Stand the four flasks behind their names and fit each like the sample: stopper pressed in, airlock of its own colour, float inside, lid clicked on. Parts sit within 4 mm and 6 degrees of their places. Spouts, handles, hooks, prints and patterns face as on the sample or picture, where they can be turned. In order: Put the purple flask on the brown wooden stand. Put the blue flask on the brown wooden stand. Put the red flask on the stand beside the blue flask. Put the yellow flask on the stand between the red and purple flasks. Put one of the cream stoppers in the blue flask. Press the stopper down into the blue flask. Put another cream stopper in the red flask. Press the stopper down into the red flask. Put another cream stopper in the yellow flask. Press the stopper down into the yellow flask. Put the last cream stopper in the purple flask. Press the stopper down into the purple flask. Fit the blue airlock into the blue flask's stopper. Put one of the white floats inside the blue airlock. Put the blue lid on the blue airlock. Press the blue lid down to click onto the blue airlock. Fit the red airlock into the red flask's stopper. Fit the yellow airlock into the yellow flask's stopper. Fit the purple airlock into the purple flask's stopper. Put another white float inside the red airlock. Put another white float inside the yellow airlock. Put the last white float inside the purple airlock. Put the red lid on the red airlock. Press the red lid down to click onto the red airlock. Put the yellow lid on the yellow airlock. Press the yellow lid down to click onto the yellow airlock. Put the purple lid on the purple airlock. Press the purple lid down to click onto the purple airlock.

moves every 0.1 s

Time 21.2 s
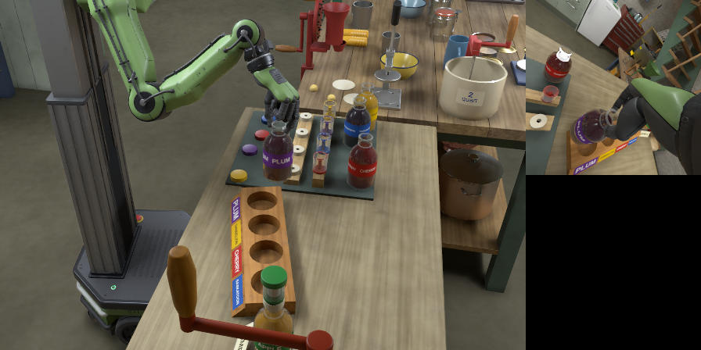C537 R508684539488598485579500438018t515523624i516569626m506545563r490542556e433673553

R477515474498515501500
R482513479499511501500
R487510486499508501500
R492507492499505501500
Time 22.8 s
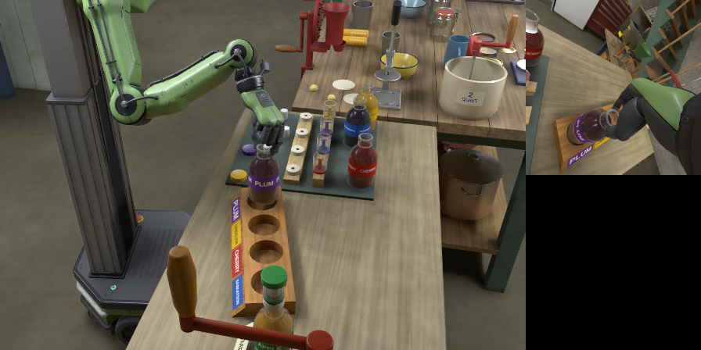C537 R501692530484598486568500427018t515523624i516569626m506545563r490542556e423672547

hold
R499497501
Rt502520495r500501499
hold
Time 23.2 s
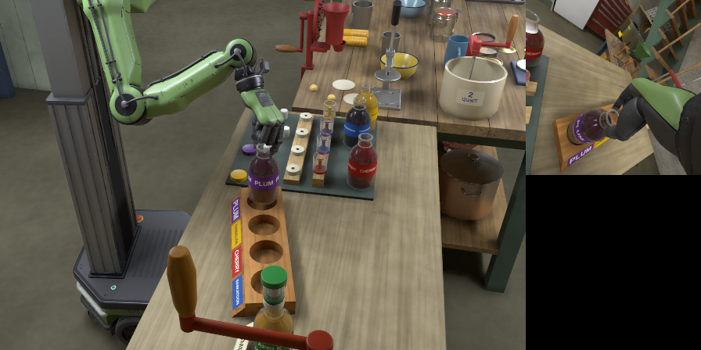C537 R501692531484598486568500427018t516523624i516569626m506545563r490543556e423672547

R500500501500499500500
R499504501
R498507502500498500500
R498509502500497500500
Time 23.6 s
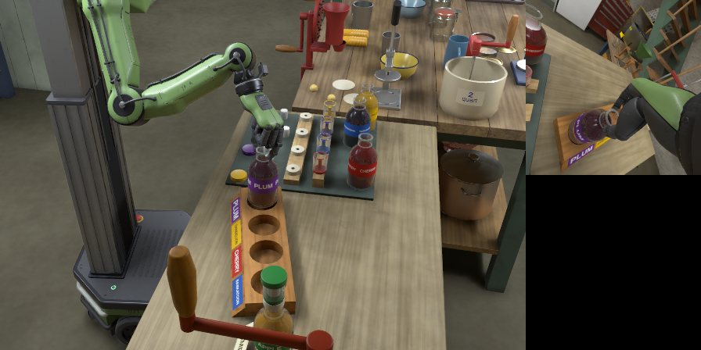C537 R501695531485598485570500429018t516523624i516569626m506545563r490543555e422673547

R499509500
R499508499
R499507499500501499500
R498506499
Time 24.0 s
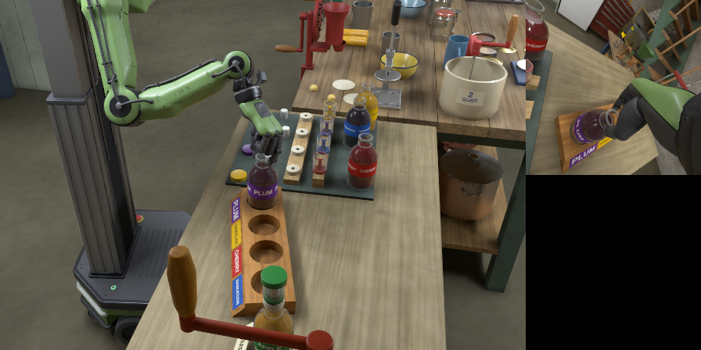C537 R500699530485598486570500429018t516523624i516569626m506545563r490543555e419674547

R498505499500501500500
R499502500
R500500501500500500500
R500498501
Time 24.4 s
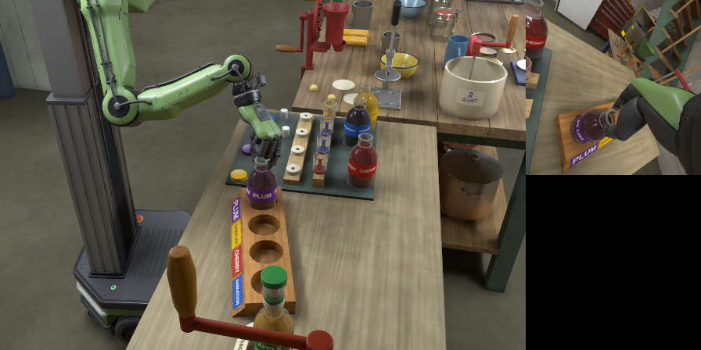C537 R500701530485598486570500429018t516523624i516569626m506545563r490543555e418674547

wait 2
R500498500
R500500499500501500500
R500502499500500500500
R499504500t500515496i501485496
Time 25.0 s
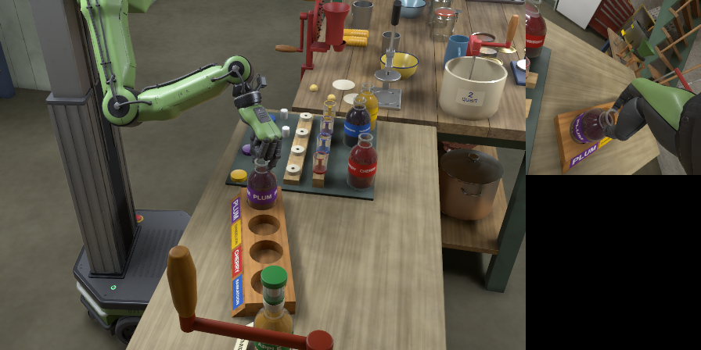C537 R500702529485598486570500428018t516523624i516569626m506545563r490543555e418674547

Rt500505499i500495499
Rt500499500i500501500
R500499500t500498500i501502500
R500497500500501500500t500497500i501503500
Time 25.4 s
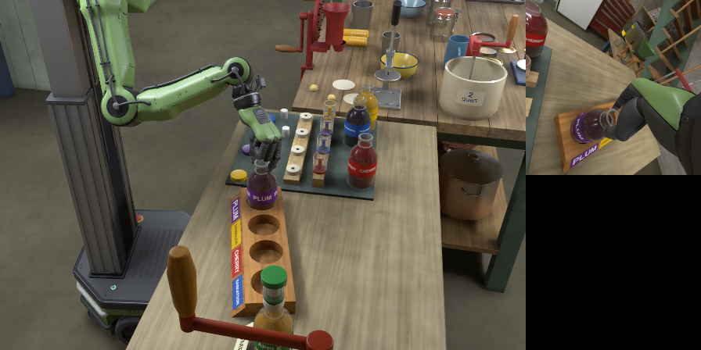C537 R500702529485598486570500429021t516522624i515571626m506545563r490543555e418674547

R500489500500503500500t500496500i500503500
R500481500500505500500t500492500i500507500m500499505r500498504
R500474500500506500500t499494500m500498507r500499505
R500471500500506500500t499497500m500498508r500500506
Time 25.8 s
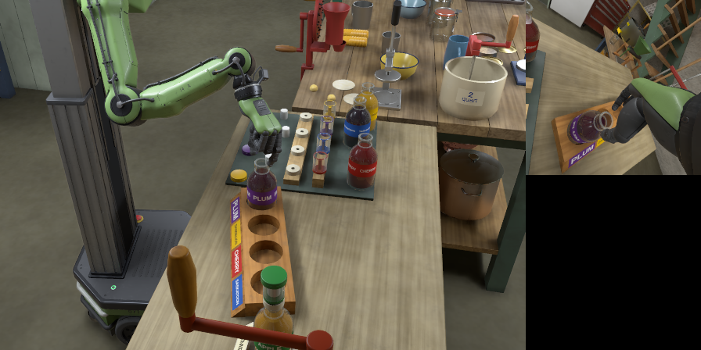C537 R500695529485598487565500424031t516515624i516577626m506544567r490542559e421672546

R500472500500506500500i499502500m500500506r500499506
R500477500500505500500
R500487500m500501502r500498504
R500495500
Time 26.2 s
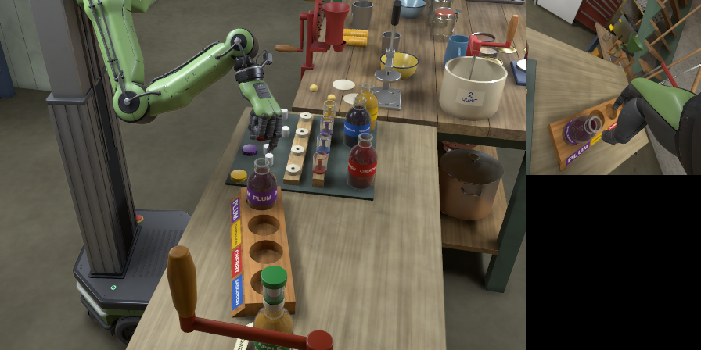C537 R500686529484598488560500420032t515515624i515579626m506544573r490540565e426670545

Rm500500501r500500501
hold
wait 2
R500501500
hold
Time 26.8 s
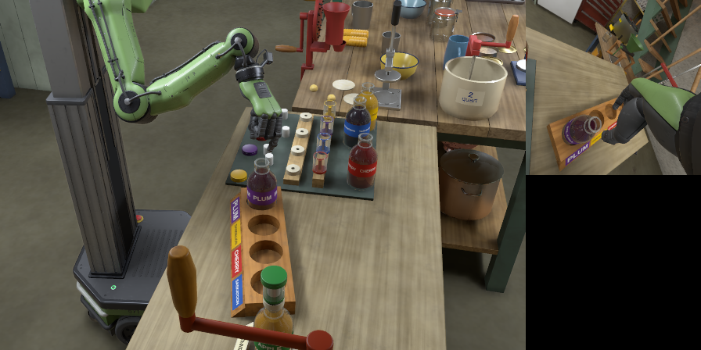C537 R500686529484598488560500420032t515515624i515579626m506544574r490540566e426670545

hold
R500500500
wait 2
R500502500
R500508500e501508500
R500516500e501516500
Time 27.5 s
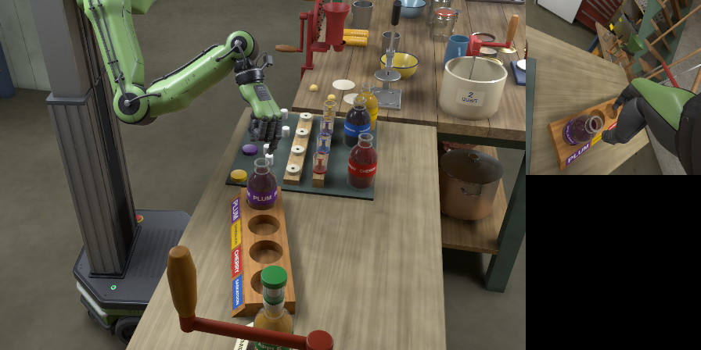C537 R500688529484598488560500420032t515515624i515579626m506544574r490540566e426671545

R500519500e501520500
R501514500e501515500
Re501508500
R500501501
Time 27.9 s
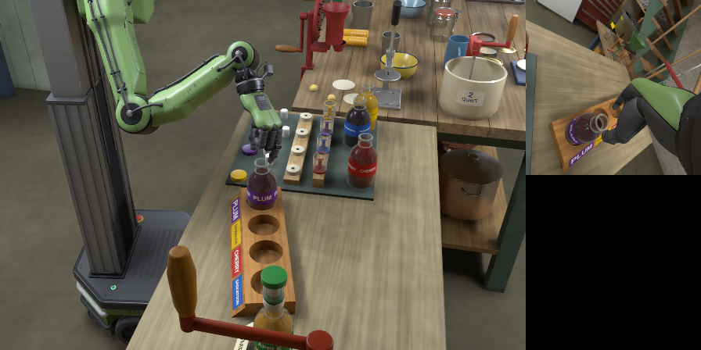C537 R500693529484598488560500420032t515515624i515579626m506544574r490540566e426678545

hold
hold
hold
R505493506500496500500
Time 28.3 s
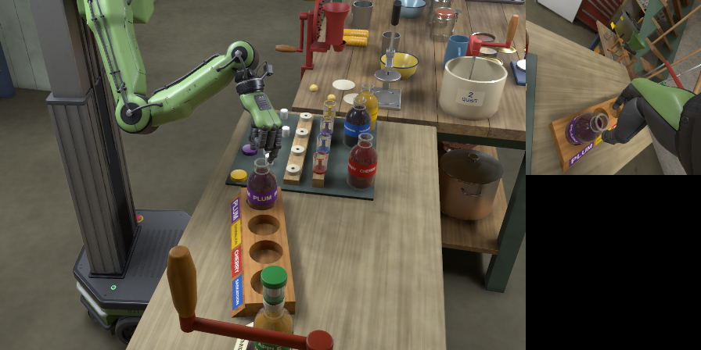C537 R500693529484598488561500421032t515515624i515579626m506544574r490540566e426677545

R511486513500492500500
R517488520501487499500
R521495524501483499500
R523499527501481499500
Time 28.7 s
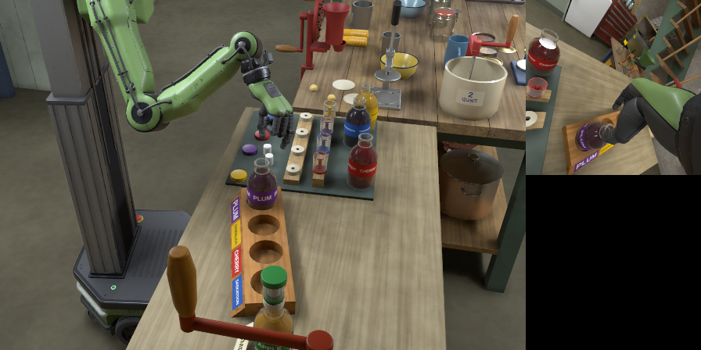C537 R508689538488598485576500435032t515515624i515579626m506544574r490540566e431679550

R525500529501480499500
R527500531501480499500
R529500534501480499500
R531499536501481499500
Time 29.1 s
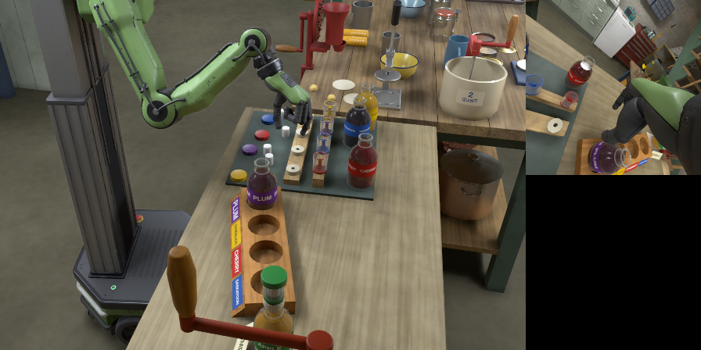C537 R519689551493598484591500460032t515515624i515579626m506544574r490540566e438682561

R533499538502481500500
R535500540502481500500
R537500542502481499500
R537499543502482499500
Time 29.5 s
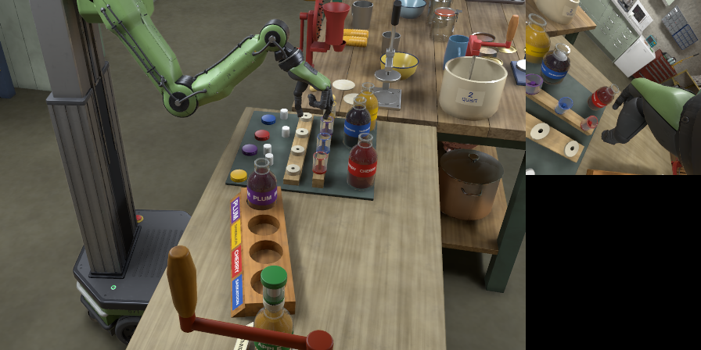C537 R534689568497599485599501486032t515515624i515579626m506544574r490540566e449681575

R537499543502483499500
R538499543502484499500
R538499544502485500500
R538499544502486500500
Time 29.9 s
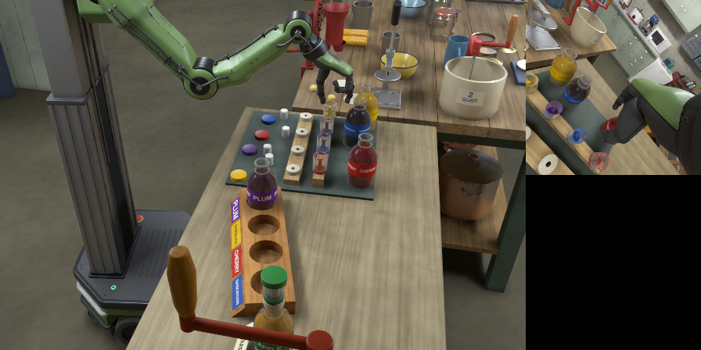C537 R548689584500599487600501507032t515515624i515579626m506544574r490540566e461675588

R538499543502487499500
R537499542502489499500
R535500540502491500500
R527506531501493500500
